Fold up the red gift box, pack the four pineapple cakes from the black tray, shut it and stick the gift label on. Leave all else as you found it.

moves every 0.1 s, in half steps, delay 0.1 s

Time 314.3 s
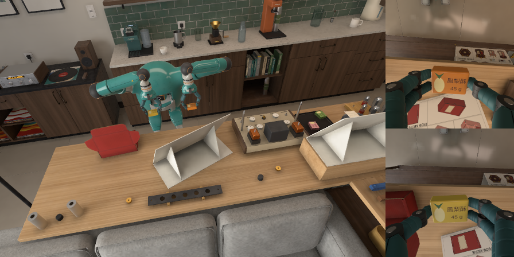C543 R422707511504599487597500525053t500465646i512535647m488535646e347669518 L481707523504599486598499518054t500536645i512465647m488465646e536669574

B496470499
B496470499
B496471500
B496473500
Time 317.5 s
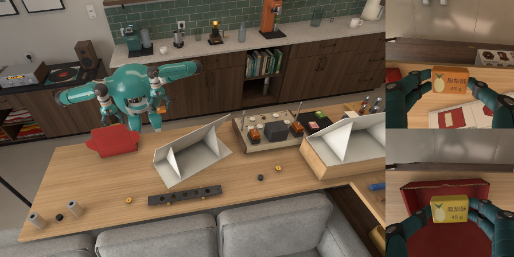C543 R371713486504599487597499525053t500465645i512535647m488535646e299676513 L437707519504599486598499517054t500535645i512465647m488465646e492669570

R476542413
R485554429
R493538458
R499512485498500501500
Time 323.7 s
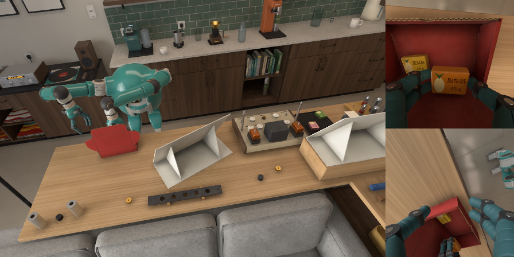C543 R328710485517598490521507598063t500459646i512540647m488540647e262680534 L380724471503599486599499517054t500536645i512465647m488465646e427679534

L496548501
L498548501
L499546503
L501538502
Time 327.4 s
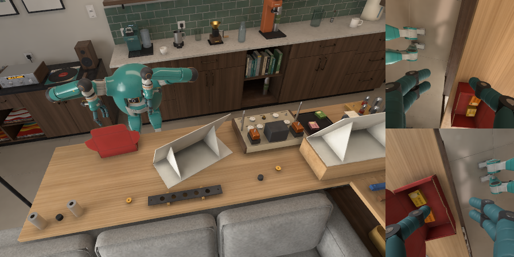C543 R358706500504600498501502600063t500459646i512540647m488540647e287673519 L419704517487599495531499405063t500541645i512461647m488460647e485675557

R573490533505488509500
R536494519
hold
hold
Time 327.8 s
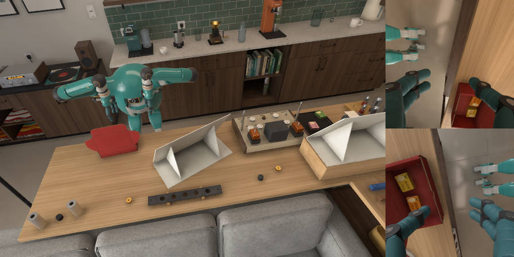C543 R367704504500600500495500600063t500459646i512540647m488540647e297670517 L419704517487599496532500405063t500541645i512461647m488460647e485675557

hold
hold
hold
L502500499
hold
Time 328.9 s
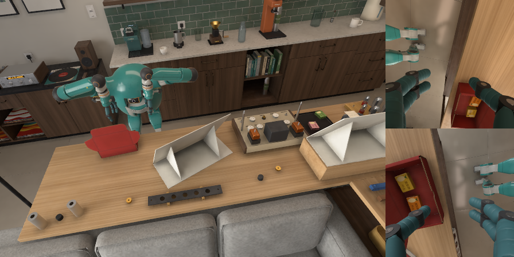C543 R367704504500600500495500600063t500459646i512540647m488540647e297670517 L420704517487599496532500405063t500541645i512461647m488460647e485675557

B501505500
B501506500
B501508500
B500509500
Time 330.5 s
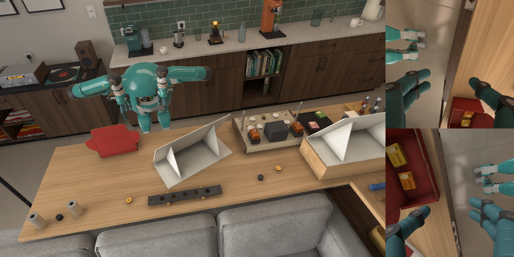C543 R389704507500600500496500600063t500459646i512540647m488540647e318670519 L442704519487599496531500405063t500541645i512461647m488460647e507675559

B502524499
R500500500 B502525499
B502526500
B502528500
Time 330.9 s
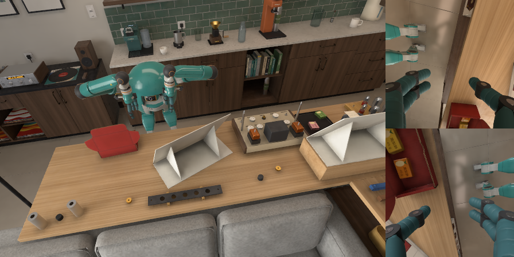C543 R401704508500600500496500600063t500459646i512540647m488540647e331670521 L454704521487599496531500405063t500541645i512461647m488460647e520675561

B503528500
B503529500
B502530500
B502531499
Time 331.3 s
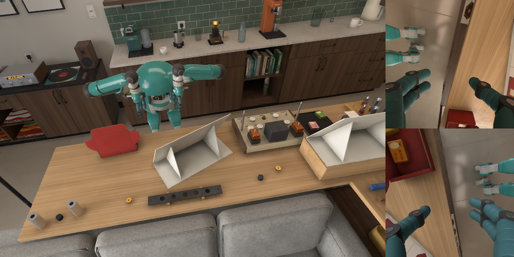C543 R413704510500600500496500600063t500459646i512540647m488540647e343670523 L466704522487599496531500405063t500541645i512461647m488460647e532675563

B503532499
B503533500
B503533500
B503534500
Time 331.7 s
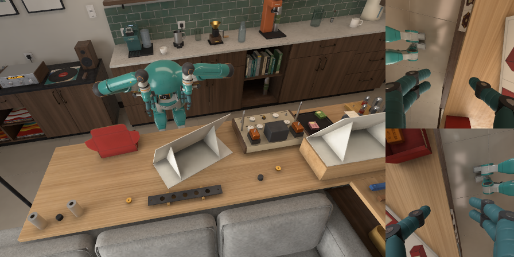C543 R426704511500600500496500600063t500459646i512540647m488540647e353670524 L478704524487599496531500405063t500541645i512461647m488460647e543675564

B503535499
B503536499
B503536500
B503537500
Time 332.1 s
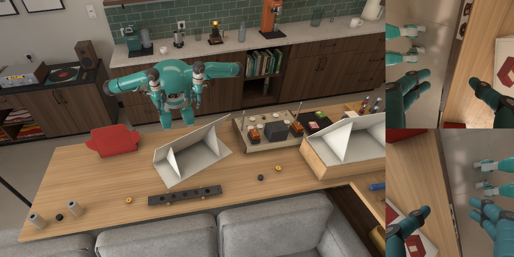C543 R443704513500600500496500600063t500459646i512540647m488540647e372670526 L495704526487599496531500405063t500541645i512461647m488460647e561675566

B503537500
B503538499
B503539499
B503540499
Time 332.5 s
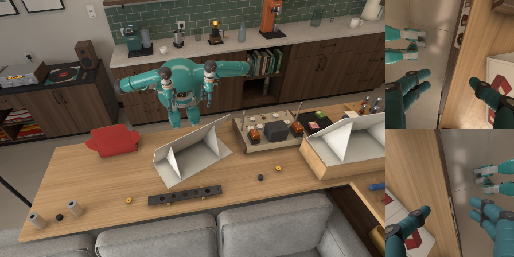C543 R459704515500600500496500600063t500459646i512540647m488540647e388670528 L511704528487599496531500405063t500541645i512461647m488460647e578675567

B503540500
B503539500
B503540500
B504540499
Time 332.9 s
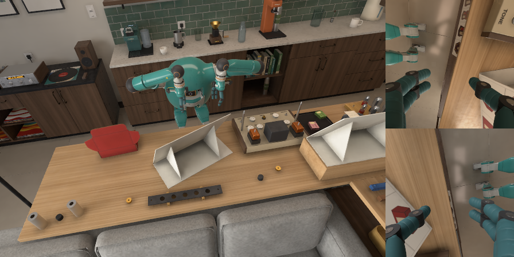C543 R476704518500600500496500600063t500459646i512540647m488540647e406670531 L529704530487599496531500405063t500541645i512461647m488460647e595675570

B504541499
B503541500
B503542500
B504541500
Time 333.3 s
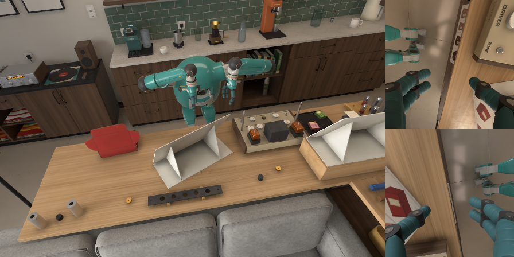C543 R494704520500600500496500600063t500459646i512540647m488540647e423670533 L546704532487599496531500405063t500541645i512461647m488460647e613675571

B504541499
B503542499
B503542499
B503542500
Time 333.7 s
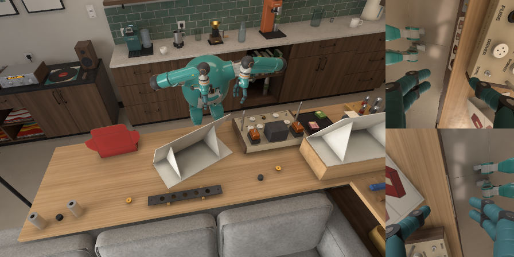C543 R511704522500600500497500600063t500459646i512540647m488540647e441670535 L564704534487599496530500405063t500541645i512461647m488460647e630675573

B504542500
B504542500
B504542499
B503542499
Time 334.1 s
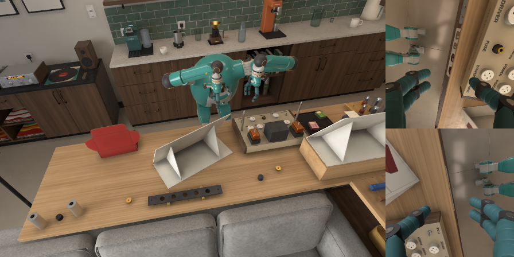C543 R527704523500600500497500600063t500459646i512540647m488540647e455670536 L580704535487599496530500405063t500541645i512461647m488460647e644675575

B503542500
B503541500
B504540500
B504540499
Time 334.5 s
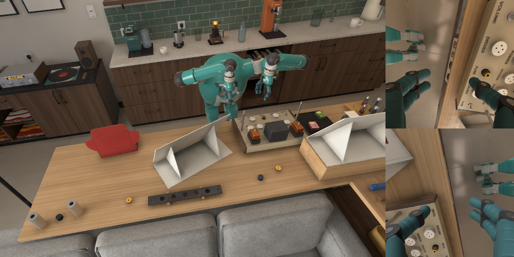C543 R547704526500600500497500600063t500459646i512540647m488540647e477670539 L600704538487599496530500405063t500541645i512461647m488460647e666675577

B503540499
B503540499
B503539500
B503539500
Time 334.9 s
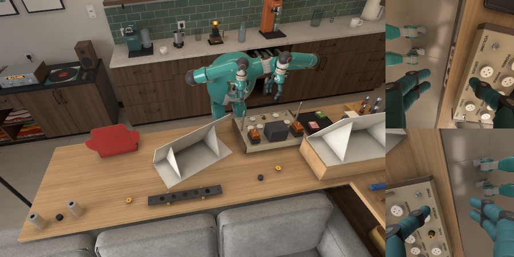C543 R562704528500600500497500600063t500459646i512540647m488540647e489670541 L615704539487599496530500405063t500541645i512461647m488460647e679675578

B503539500
B504538499
B503537499
B503536500
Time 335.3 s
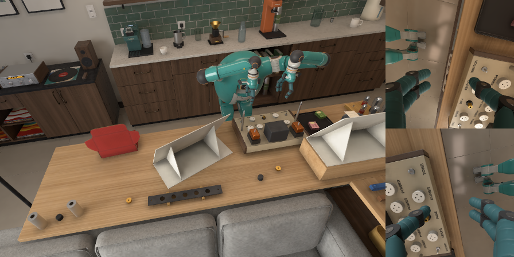C543 R578704529500600500497500600063t500459646i512540647m488540647e506670542 L631704541487599496530500405063t500541645i512461647m488460647e696675580

B503536500
B503536500
B503535499
B503534499
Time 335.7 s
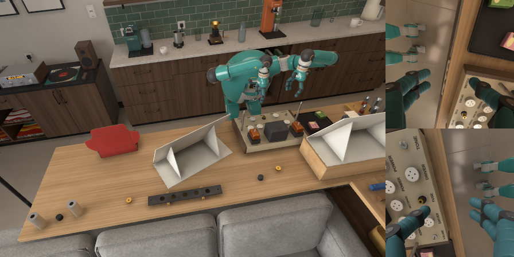C543 R595704531500600500497500600063t500459646i512540647m488540647e525670545 L649704543487599496530500405063t500541645i512461647m488460647e715675582

B503533500
B503533500
B502532500
B502531500
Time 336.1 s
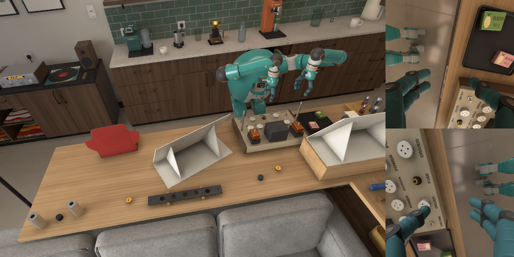C543 R608704532500600500497500600063t500459646i512540647m488540647e536670546 L661704544487599496530500405063t500541645i512461647m488460647e726675583

B502529500
B503528499
B503528499
B502527500
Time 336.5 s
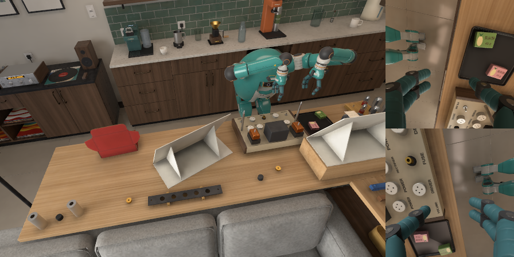C543 R620704534500600500498500600063t500459646i512540647m488540647e549670547 L673704545487599496530500404063t500541645i512461647m488460647e738675584

B502526500
B502525500
B502524500
B502523500
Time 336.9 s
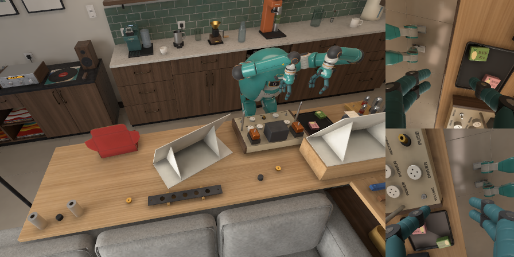C543 R633704535500600500497500600063t500459646i512540647m488540647e562670549 L686704546487599496530500404063t500541645i512461647m488460647e752675586

B502522499
B502520499
B502519500
B501518500
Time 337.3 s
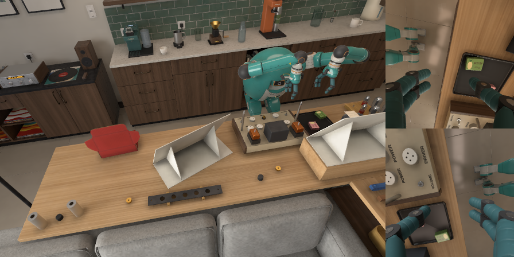C543 R640704536500600500498500600063t500459646i512540647m488540647e569670550 L693704547487599496529500404063t500541645i512461647m488460647e759675586

B501517500
B501516500
B501515500
B501514500
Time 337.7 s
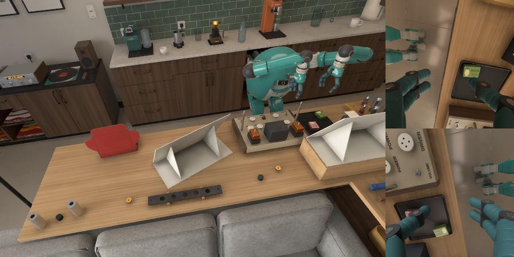C543 R648704537500600500498500600063t500459646i512540647m488540647e577670550 L701704548487599496530500404063t500541645i512461647m488460647e766675587

B501512500
B501511500
B501510499
B501508499
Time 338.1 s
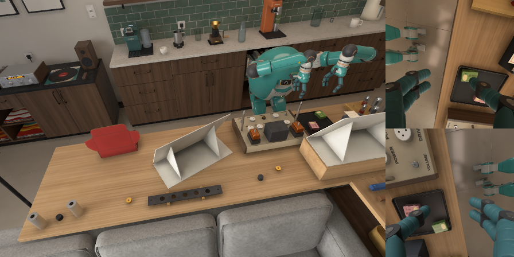C543 R653704537500600500498500600063t500459646i512540647m488540647e583670551 L706704549487599496529500404063t500541645i512461647m488460647e773675587

B501507500
B501506501
B500504500
B500503500
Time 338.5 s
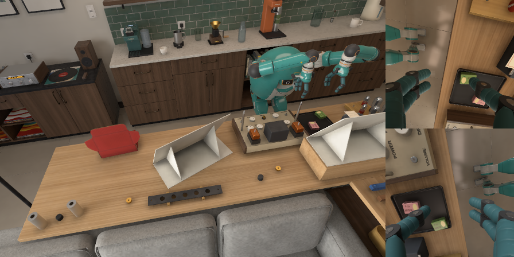C543 R656704537500600500498500600063t500459646i512540647m488540647e586670551 L709704549487599496529500404063t500541645i512461647m488460647e775675588

hold
hold
hold
hold
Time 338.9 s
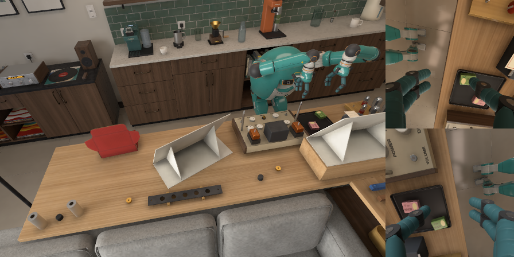C543 R656704537500600500498500600063t500459646i512540647m488540647e586670551 L709704549487599496529500404063t500541645i512461647m488460647e776675588

hold
R502502495 L496502495
R516512462e518492498 L477514466
R531524425500498500500e541496490 L456528435500502500500
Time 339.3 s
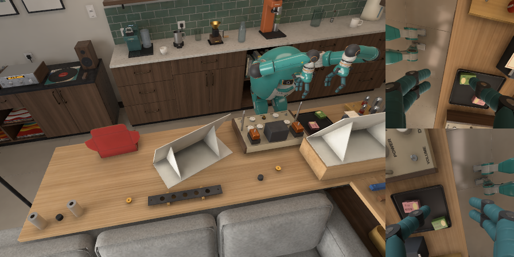C543 R657705536500600500498500600063t500459646i512540647m488540647e586670551 L708705548487599496529500404063t500541645i512461647m488460647e775675587

R536530409e553510481 L447542423
R537536408e558522477 L450548424
R538540415498498501500e560524479 L452554430498502501500
R536546417e563530480 L456554437
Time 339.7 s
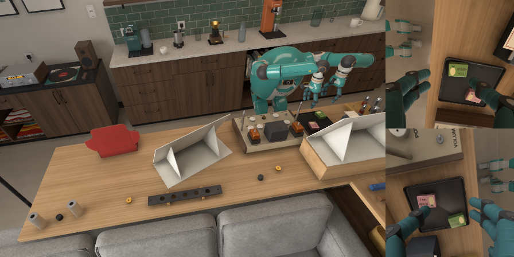C543 R666713515500600501496499600063t500459646i512540647m488540647e600673547 L696715530487599497528501404063t500541645i512461647m488460647e761679575

R536550415497498499500e566530483 L473538459
R532550423497498499500
R520530455
R507510485
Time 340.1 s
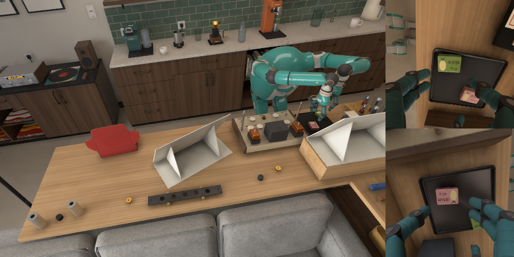C543 R672722501500600501495499600063t500459646i512540647m488540647e611678544 L693720524487599496528500404063t500541645i512461647m488460647e757682572

R501500497
hold
hold
R500500500
R498514501 L500514500
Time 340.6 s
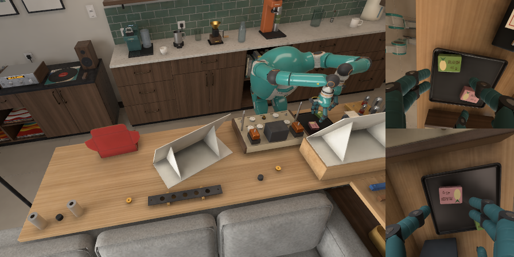C543 R673722500500600500495500600063t500459646i512540647m488540647e613679544 L693720525486599496528500404063t500541645i512461647m488460647e757682572

R499538503 L500538500
R501556502 L499556498
R500562500 L499560498500498500500
R500554500500498500500 L500552500
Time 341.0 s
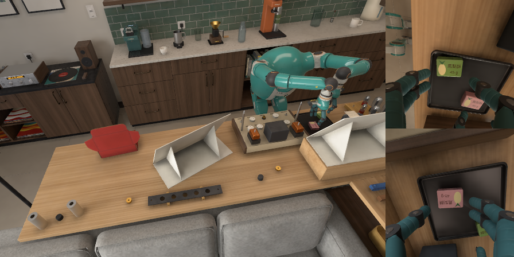C543 R673731501500600500495500600063t500459646i512540647m488540647e610684542 L693728524487599496528500404063t500541645i512461647m488460647e759687571

R501538502 L500540500
R501528502 L502526495
R500524500e496504499 L504514486
R499520498 L505510483
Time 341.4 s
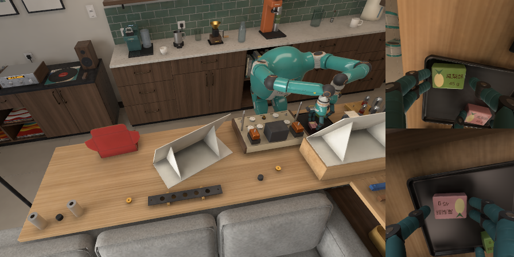C543 R673738501500600500494500600063t500459646i512540647m488540647e610687541 L693736524487599496529500404063t500541645i512460647m488460647e760690571

L503514490
L501514496
hold
L500502500
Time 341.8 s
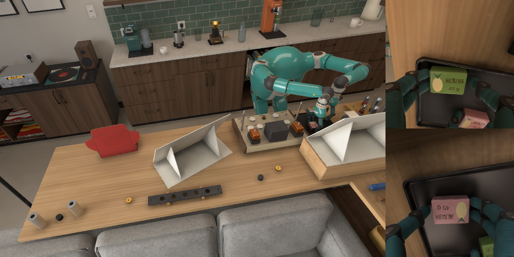C543 R673741501500600500494500600063t500459646i512540647m488540647e609688541 L694739521487599496529500404064t500541645i512460647m488460647e759691570

hold
hold
Rt500505500i500495500m500495500 Lt500495500i500505500m500505500
hold
Rt500505500i500495500m500495500 Lt500495500i500505500m500505500
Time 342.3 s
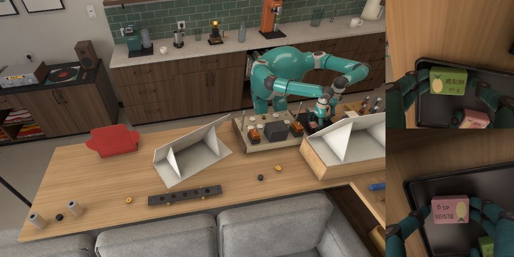C543 R673741501500600500494500600062t500460646i512539647m488540647e609688541 L694739521487599496529500404063t500540645i512461647m488460647e759691570

Rt500505500i500495500m500495500 Lt500495500i500505500m500505500
Rt500501500i500499500m500499500 Lt500499500i500501500m500501500
Rt500504499i500497499m500497499 Lt500496499i500503499m500503499
Rt500507499i500495499m500495499 Lt500493499i500505499m500505499
Rt500510498i500493499m500493499 Lt500490498i500507499m500507499
hold
Ri500492499m500493499 Li500508499m500508499
Rm500492499
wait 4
L497498499
hold
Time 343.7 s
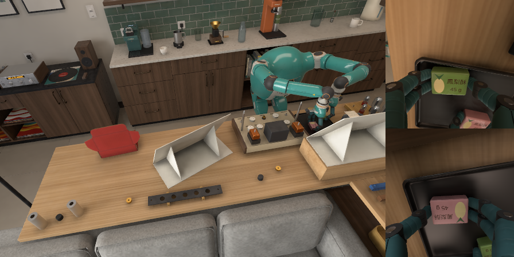C543 R673741501500600500494500600053t500464645i512535647m488535647e609688541 L694739521487599496529500404054t500535645i512465647m488465646e759691570

hold
hold
R501464502 L500468500
R499428503500502500500 L500436500
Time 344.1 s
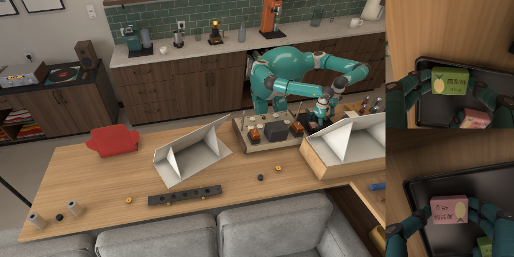C543 R673741501500600500494500600053t500464645i512535647m488535647e609688541 L693739521487599496529500404054t500535645i512465647m488465646e759691570

R498404507500508500500 L501414502500498500500
R496406514500518500500 L506414506500492500500
R494424532500540500500e489452517 L519426519500470500500
R490448548500564500500 L534444530499446498500
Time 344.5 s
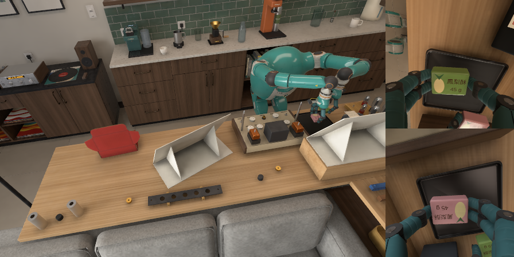C543 R672721503500600500504500600053t500464645i512535647m488535647e610677545 L694721522486599495534500406054t500535645i512465647m488465646e758682572

R488464557502576499500 L542462540501432497500
R487472558502578499500 L544476542500430500500e543470538
R488474557502578499500 L544482540500430500500
R488474557502578499500e468468518 L542480540500430500500
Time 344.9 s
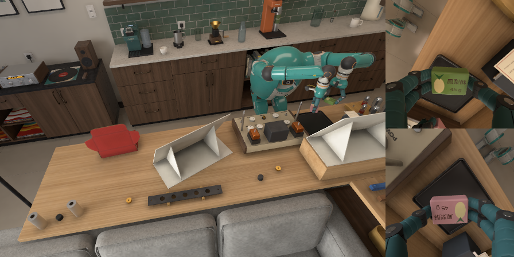C543 R669713515500600499556501583053t500464645i512535647m488535647e602671547 L703713531491599489574499433054t500535645i512465647m488465646e767675581

R487476558504578499500e469466520 L543478542502428499500
R483480559504578501500e469470521 L542480540502430499500
R481482560503578501500e469474521 L544482540500430500500
R483484553502572499500e469476521 L541482537499434498500
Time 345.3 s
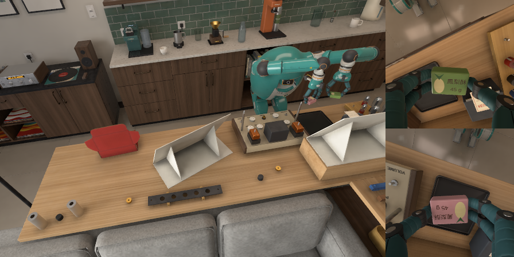C543 R666709526500600500590500545053t500464645i512535647m488535647e596666551 L711709538497599486596499473054t500535645i512465647m488465646e773672587

R489490534502546499500 L525486523499458498500
hold
R500500500 L500502500502498499500
hold
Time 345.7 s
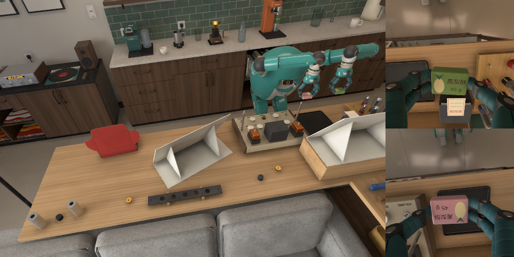C543 R663707533500600500599500511053t500464645i512535647m488535647e592663554 L717707544502599486600499505054t500535645i512465647m488465646e776669591

hold
L500498500
hold
B500498500
B500497500
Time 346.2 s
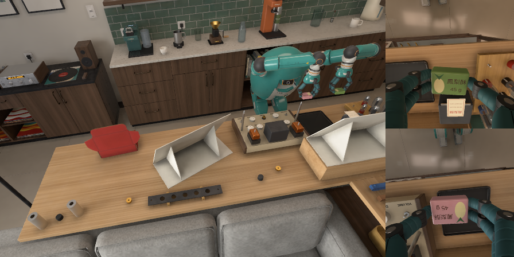C543 R663707533500600500599500512053t500464645i512535647m488535647e592663554 L717707543502599486600499505054t500535645i512465647m488465646e776669591

L498500501 B499496500
B499494500
B499493501
B499492501
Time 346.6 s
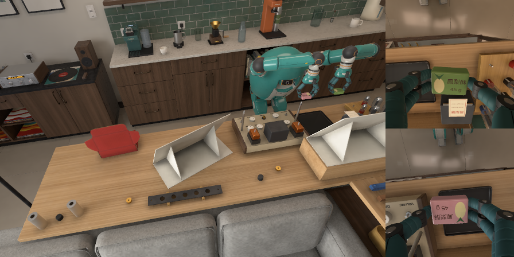C543 R661707533500600500599500512053t500464645i512535647m488535647e590663553 L715707544502599486600499505054t500535645i512465647m488465646e773669591

B499491500
B499490500
B499489501
B499488501
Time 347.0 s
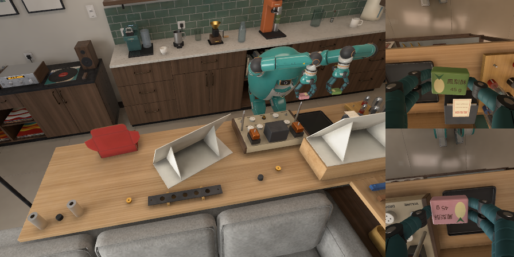C543 R658707533500600500599500512053t500464645i512535647m488535647e587663553 L712707543502599486600499505054t500535645i512465647m488465646e770669591

B498486501
B498485501
B498484501
B498483501
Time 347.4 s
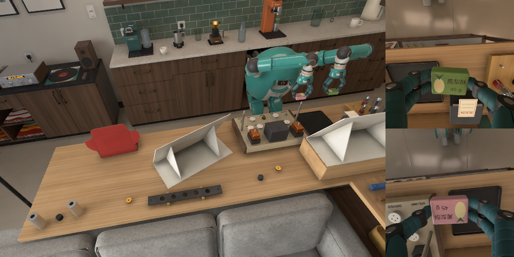C543 R652707533500600500599500512053t500464645i512535647m488535647e580663552 L705707543502599486600499505054t500535645i512465647m488465646e763669591

B498482501
B498480501
B498479501
B497478501
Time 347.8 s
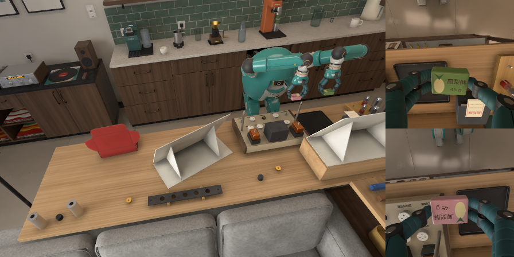C543 R645707532500600500599500513053t500464645i512535647m488535647e574663552 L699707543502599486600499505054t500535645i512465647m488465646e757669591

B497478501
B497477501
B497476502
B497475502
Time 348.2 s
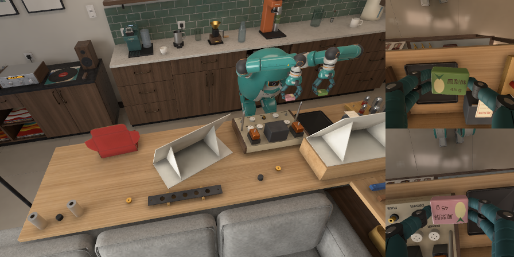C543 R636707531500600500599500513053t500464645i512535647m488535647e564663551 L689707542502599486600499506054t500535645i512465647m488465646e748669591

B497473501
B497472501
B497472502
B497471502
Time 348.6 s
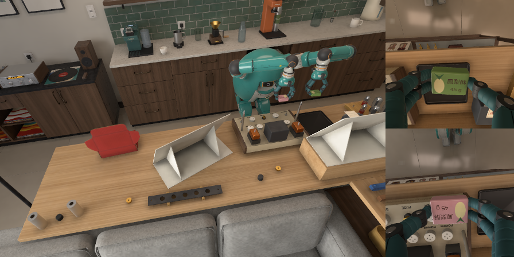C543 R625707530500600500599500513053t500464645i512535647m488535647e553663550 L678707541502599486600499506054t500535645i512465647m488465646e736669590

B496470502
B496469501
B496468501
B496467502
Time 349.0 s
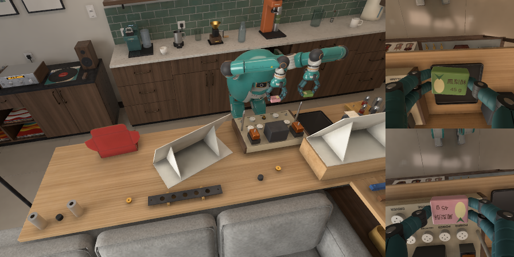C543 R613707529500600500599500514053t500464645i512535647m488535647e541663548 L666707541502599486600499507054t500535645i512465647m488465646e724669590

B496467502
B496466502
B496465502
B496465502
